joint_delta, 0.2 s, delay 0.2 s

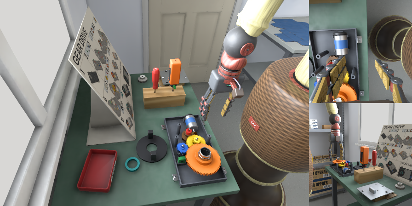R joints 5 0 45 120 -4 14 91, 368 -33 119, 0 -2 -100, -100 4 -1, 68. Torso joints 259. Base. Camera 685 394 617, -15 -71 -69, -98 19 2

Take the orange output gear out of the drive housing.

R351548470425535557615500 B500500500
